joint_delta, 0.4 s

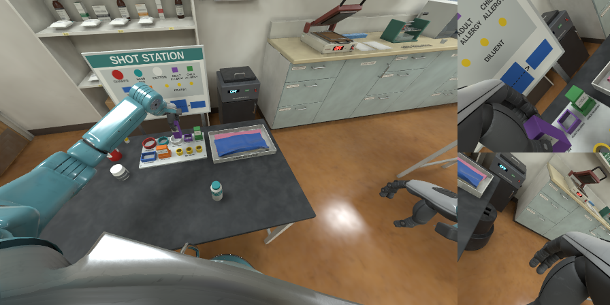R joints 12 111 -35 139 39 -37 75, 357 -377 203, 0 0 -100, 100 -1 0, 62, tips 15 8 124, 21 86 125, 4 85 125. L joints 44 43 -31 91 31 -78 38, 575 361 159, -2 0 -100, -96 -26 2, 24, tips 15 -27 124, 21 -65 125, 4 -65 125. Torso joints 359. Base. Camera 125 17 609, 61 14 -78, 22 -98 0

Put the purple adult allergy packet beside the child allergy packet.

R501500499501499500501501t500500500i500500500m500500500 L587390463317406523537485t501490498i500506498m500503499 B500500500
